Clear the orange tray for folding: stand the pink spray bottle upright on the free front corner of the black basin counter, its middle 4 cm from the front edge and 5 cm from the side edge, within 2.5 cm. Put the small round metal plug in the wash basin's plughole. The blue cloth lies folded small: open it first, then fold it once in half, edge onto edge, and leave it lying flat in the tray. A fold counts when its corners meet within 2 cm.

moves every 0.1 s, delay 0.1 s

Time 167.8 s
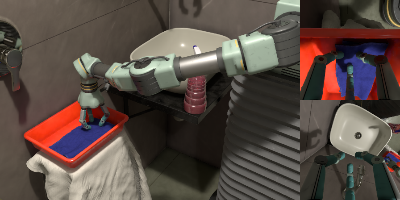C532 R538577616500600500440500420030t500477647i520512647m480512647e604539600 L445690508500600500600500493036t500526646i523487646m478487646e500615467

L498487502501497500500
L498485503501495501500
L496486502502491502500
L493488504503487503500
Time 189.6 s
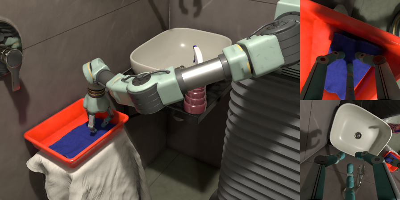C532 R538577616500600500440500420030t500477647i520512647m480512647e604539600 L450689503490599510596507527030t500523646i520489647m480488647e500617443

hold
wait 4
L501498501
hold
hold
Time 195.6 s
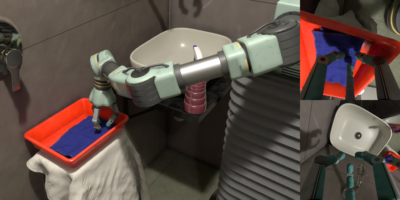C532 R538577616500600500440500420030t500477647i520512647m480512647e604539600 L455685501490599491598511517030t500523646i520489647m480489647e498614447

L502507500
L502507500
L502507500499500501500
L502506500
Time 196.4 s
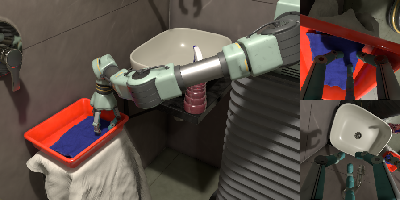C532 R538577616500600500440500420030t500477647i520512647m480512647e604539600 L455690501489599490598513517037t500527646i523487647m477487647e499616449

hold
Lt500492500i493504500m508505499
L502499499t500493499i493504498m508504497
L503499498t500483493i478513489m523513488
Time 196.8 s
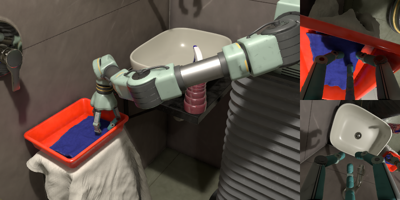C532 R538577616500600500440500420030t500477647i520512647m480512647e604539600 L455690501489599490598513517027t500521646i519489646m482490646e499616449

L504499498t500473484i466519475m534519475
L504498498501500501500t500473483i468518473m532518474
L504498498501500502500t500481488i477513482m523513482
L504498498501500502500t500481488e499497497
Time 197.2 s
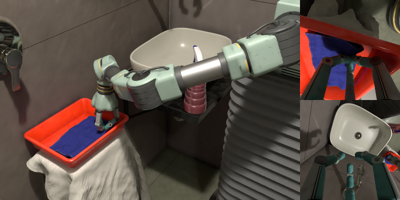C532 R538577616500600500440500420030t500477647i520512647m480512647e604539600 L456690501488599490598514517000t500510641i505498639m495497639e499616447

L504499498501501502500t500481488i477512481m523513481
L504498499t500482489i476512479m525514479
L503498499501500502500i476512480
Lt500483490i477511481m523512481
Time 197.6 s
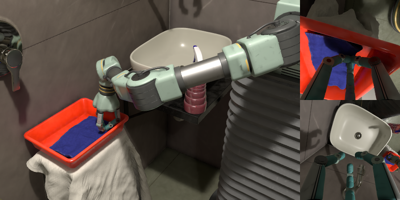C532 R538577616500600500440500420030t500477647i520512647m480511647e604539600 L457690500485599492597516517000t500507641i506499641m496498641e499615445

Lt500485491i478510483m521511483
Lt500486492i480509485m519511485
Lt500488494i482508488m517510488
Lt500490494i484507489m515509489
Lt500491495i486507491m514508491
L501497500t500493496i488505493m511506493
L501494500t500504500i500499499m499499499
L500490501500501499500t500516504i513491504m486492504
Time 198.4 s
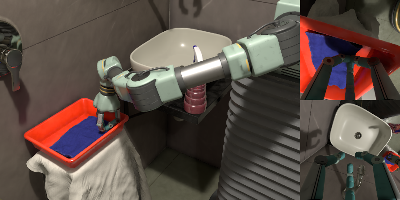C532 R538577616500600500440500420030t500477647i520512647m480512647e604539600 L457689500485598492597516517000t500509643i507498642m495497642e499615444

L498487503t500519504i518488504m481489504
L492487507500504496500
L484490513500506493500
L477492518500509491500
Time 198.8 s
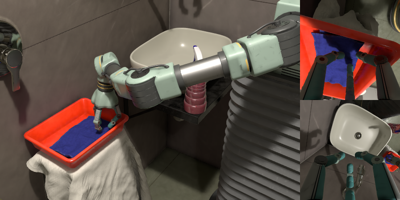C532 R538577616500600500440500420030t500477647i520512647m480512647e604539600 L454686502489599492598512513037t500527647i523487646m477487646e498613448

L474492520500510491500
L477493519501509492500
L482493515501507493500
L490495509500505495500
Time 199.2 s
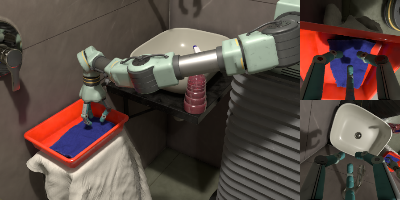C532 R538577616500600500440500420030t500477647i520512647m480512647e604539600 L445684509499600494600501503040t500528647i525486646m476486646e499612467

L496496504
hold
hold
hold
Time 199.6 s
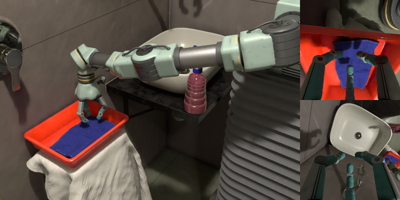C532 R538577616500600500440500420030t500477647i520512647m480512647e604539600 L443684510501600494600499500040t500528647i525486646m476486646e501610475

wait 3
L504498498
L504498497
hold
L504497498
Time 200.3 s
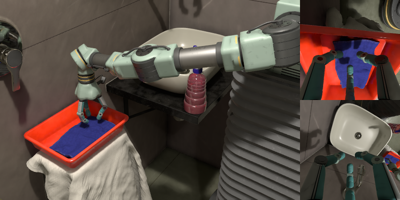C532 R538577616500600500440500420030t500477647i520512647m480512647e604539600 L443684510501600494600499500040t500528647i525486646m476486646e500610474

hold
hold
hold
Lt500510500i508495500m507504500
Lt500522500i515491501m513507498
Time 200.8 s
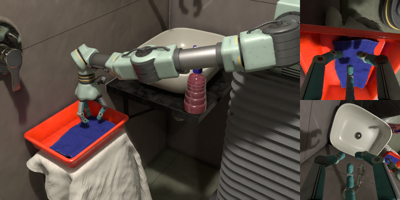C532 R538577616500600500440500420030t500477647i520512647m480512647e604539600 L444684510501600494600499501040t500528647i525486646m476486646e500610473

Lt500521500i515491501m517509493
Li513492500m517510491
Lm516509491
Lm513508493
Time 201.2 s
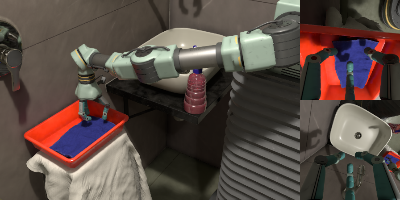C532 R538577616500600500440500420030t500477647i520512647m480512647e604539600 L444684510501600494600499500053t500550647i541476647m494497639e500610473

Li502499500m511506494
hold
hold
L503502499
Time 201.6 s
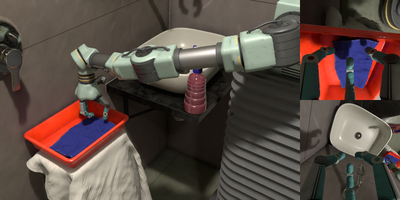C532 R538577616500600500440500420030t500477647i520512647m480512647e604539600 L444684510501600494600499500056t500550647i544474647m506503633e500610473

L503506499
L503510499
L503510499500500499500
L503510498
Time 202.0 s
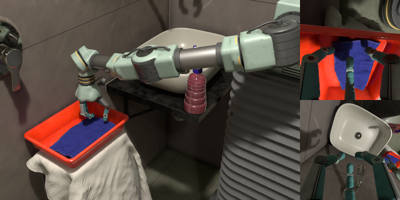C532 R538577616500600500440500420030t500477647i520512647m480512647e604539600 L443687510501600494600499500057t500550647i544474647m507504632e502611478

L505508498e512500530
L505505498e508500517
L505501498e505500509
hold
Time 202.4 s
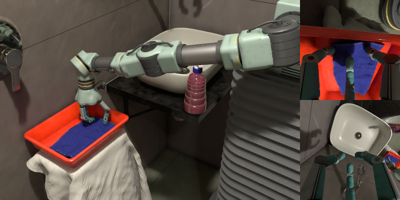C532 R538577617500600500440500420030t500477647i520512647m480512647e604539600 L443690510502600494600498500057t500550647i544474647m507504632e505611486

hold
hold
Li510495500
hold
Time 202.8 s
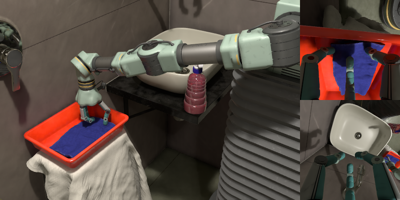C532 R538577616500600500440500420030t500477647i520512647m480512647e604539600 L443690510502600494600498500058t500551647i545474647m507504632e505611486

hold
hold
hold
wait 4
L505498497e498503494
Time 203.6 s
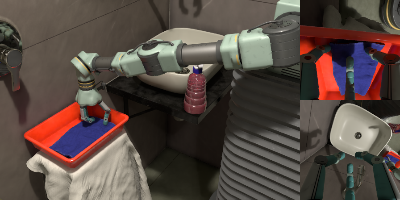C532 R538577616500600500440500420030t500477647i520512647m480512647e604539600 L443690510502600494600498500064t500551647i553470647m507504632e505611486

L506499496e495505487
L507499495e493507482
L507498494500500500500e494506483
Le496504489
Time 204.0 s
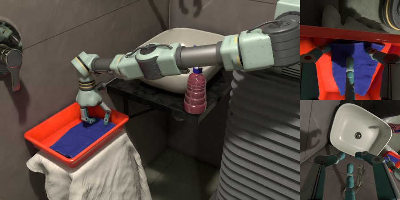C532 R538577616500600500440500420030t500477647i520512647m480512647e604539600 L444690509502600493600498500064t500550647i553470647m507504632e503613479

hold
hold
hold
hold
hold
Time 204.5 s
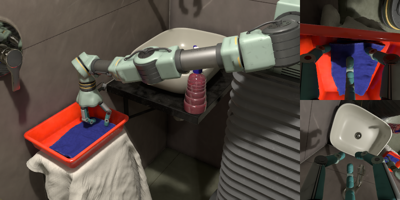C532 R538577616500600500440500420030t500477647i520512647m480512647e604539600 L444690508502600493600498500064t500550647i554470647m507504632e502613477

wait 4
Lt500483500
hold
hold
hold
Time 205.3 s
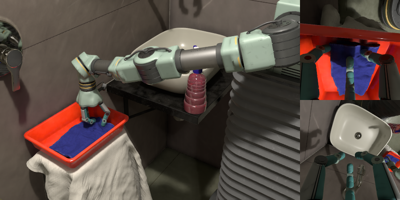C532 R538577616500600500440500420030t500477647i520512647m480512647e604539600 L444690508502600493600498500054t500535647i554470647m507504632e502613477

Lt500499500
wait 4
Li487507500
hold
hold
hold
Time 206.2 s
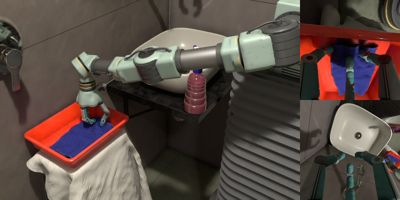C532 R538577616500600500440500420030t500477647i520512647m480512647e604539600 L444690508502600493600498500045t500534647i543475647m507504632e502613477

hold
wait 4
L505497498500502501500
L507497498501504501500
L508497497501505501500
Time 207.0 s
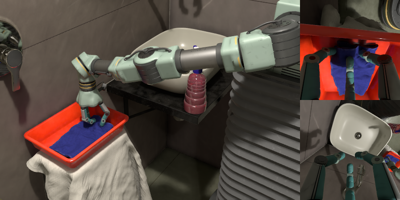C532 R538577616500600500440500420030t500477647i520512647m480512647e604539600 L445690508502600493600498499044t500534647i541476647m507504632e502614474

L508497498502506502500
L509497498502506501500
L509497498501505501500
L507497498
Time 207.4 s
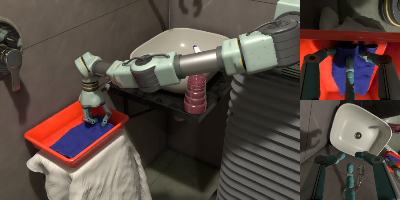C532 R538577616500600500440500420030t500477647i520512647m480512647e604539600 L447690508500600495600500492043t500534647i541476647m507504632e500615466

L505498499500502500500
hold
hold
hold
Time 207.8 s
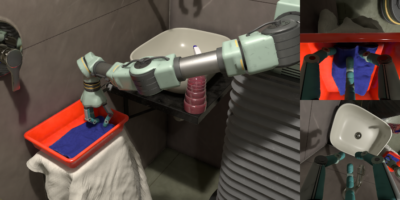C532 R538577616500600500440500420030t500477647i520512647m480511647e604539600 L448690508500600495599500490043t500534647i541476647m507504632e500615465

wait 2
L500498500
L500499501
hold
L501498500
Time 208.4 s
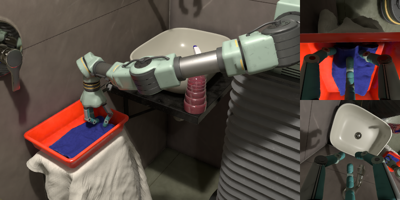C532 R538577616500600500440500420030t500477647i520512647m480512647e604539600 L447690508500600495599499490043t500534647i541476647m507504632e500615466

hold
hold
hold
L502498499503500500500
L502498498506500501500
